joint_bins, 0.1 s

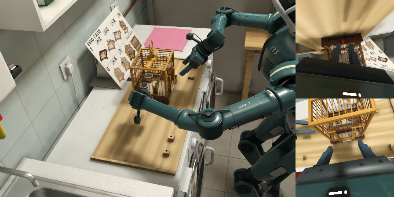R joints 85 20 -80 114 -132 97 83, 485 -14 1021, 65 4 -76, 6 -100 0, 78. L joints 78 36 -81 58 -55 62 86, 629 155 941, 18 -73 -66, 94 -7 33, 26. Torso joints 375. Base. Camera 220 1127 1852, 29 -70 -65, -95 -30 -9

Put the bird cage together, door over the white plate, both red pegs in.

128 128 128 130 128 128 128 181 128 128 128 128 128 128 128 59 128 128 128 128
